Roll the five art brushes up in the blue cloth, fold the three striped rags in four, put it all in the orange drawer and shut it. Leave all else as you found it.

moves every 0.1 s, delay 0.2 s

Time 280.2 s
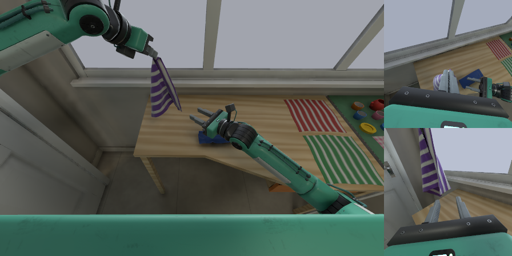C552 R504616362427512567567499574040e615636272 L470562377535570562587500451002e368548308 E500552

R499497497501504502500 L500498500500494500500e504493503
R499497498501503501500 L501498499500495500500
R500497498501502501500 L501498499500497500500
hold
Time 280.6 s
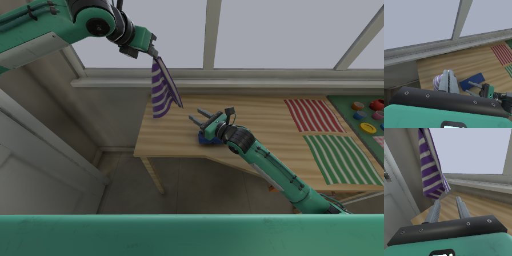C552 R504615362430510570571500571040e609641268 L470562377531571564590500457002e370546309 E500552

L500499499500499500500
L500499499
hold
hold
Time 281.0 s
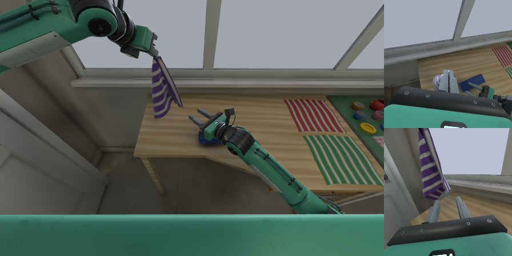C552 R504615361430509571571500570040e608642267 L470562377530571564591500458002e370546310 E500552

R500499499
hold
hold
hold
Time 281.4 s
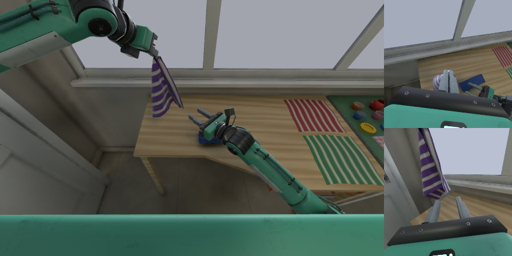C552 R504615361430509571571500570040e608642267 L470562377530571564591500458002e370546310 E500552

hold
R500499499
R497499501
R494498503500499500497
R491498506500498500500
R489498507500498500500
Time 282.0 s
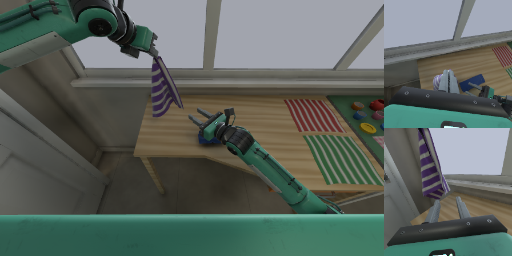C552 R502615362430509571571500570037e607642268 L470562377530571564591500458002e370546310 E500552

R487498507500498500500
R487498507500498500500
R489498507500498500500
R490498507500499500496
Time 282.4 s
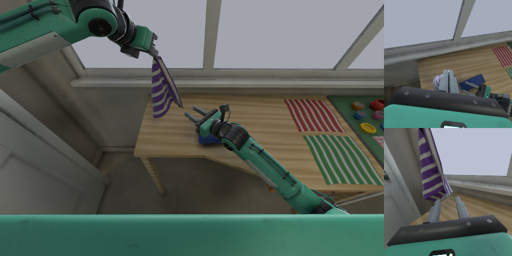C552 R497614366428509569569500572037e604641274 L470562377530571564591500458002e370546310 E500552

R491499506
R492499505
R494500505
R494500505500499500495
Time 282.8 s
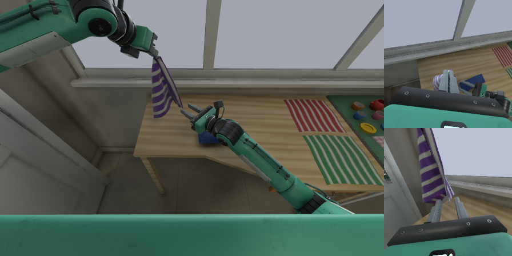C552 R494614368427509568568500573033e601641277 L470562377530571564591500458002e370546310 E500552

R493500505
R494500505
R495500504
R497499503501501500496
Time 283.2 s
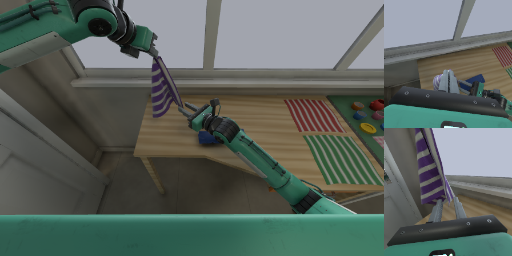C552 R491614371427509567568500574028e599641280 L470562377530571564591500458002e370546310 E500552

R498499502
R499499501500500500500
R499499500
hold
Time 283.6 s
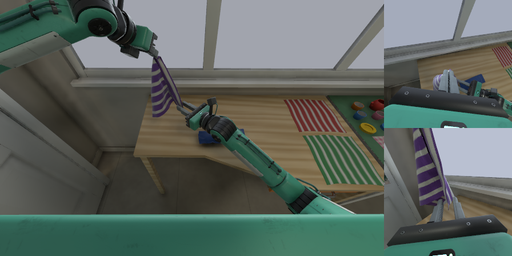C552 R489615372427509568568500573024e597641281 L470562377530571564591500458002e370546310 E500552

hold
R501499499
hold
hold
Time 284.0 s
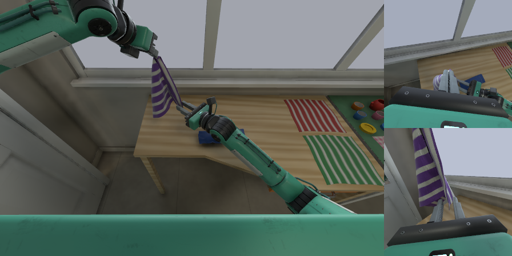C552 R489615372427509568568500573024e597641281 L470562377530571564591500458002e370546310 E500552

hold
R500499499500500500494
hold
hold
hold
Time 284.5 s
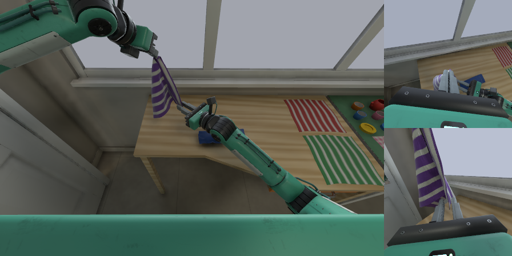C552 R489615373427509568568500573018e597641281 L470562377530571564591500458002e370546310 E500552

R501499499500500500494
hold
R501499499500500500496
hold
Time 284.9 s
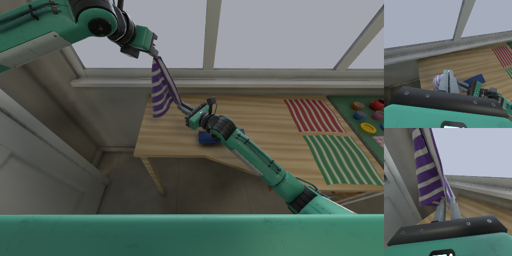C552 R489615373427509568568500573012e597641281 L470562377530571564591500458002e370546310 E500552

R500499499500500500495
hold
hold
hold
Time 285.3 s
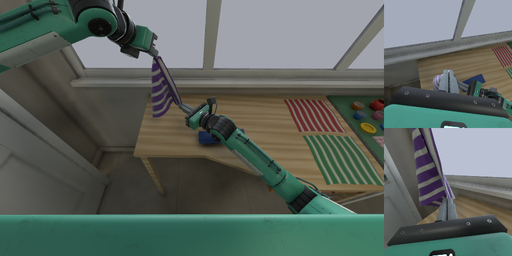C552 R489615373427509568568500573002e597641281 L470562377530571564591500458002e370546310 E500552

hold
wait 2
R502498500499499499500 L500500500500501500500
R503498502498498498500 L498502501499503501500
R504497503497497497500 L497504502499504501500
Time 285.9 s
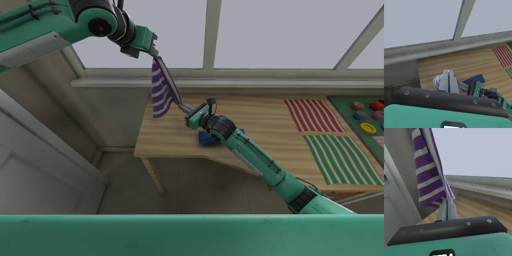C552 R489615373427510567568500574002e598640282 L470562377530571564591500458002e370546310 E500552

R504497503496496496500 L497504502499505500500
R504496504496496495500 L497505503499506500500
R505496505495495495500 L496505503499507500500
R505496505495495494500 L495506504499508501500
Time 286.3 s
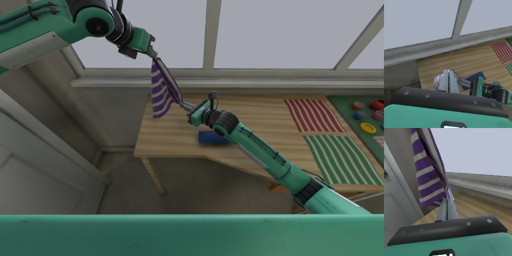C552 R491613375424518562563501577002e603633289 L468565379535572560587500450002e368548308 E500552

R506495506494495494500 L494507504498508501500
R506495507494494493500 L495508505498508501500
R506495507494494493500 L494508506498509501500
R506495507494494492500 L494509506499509501500
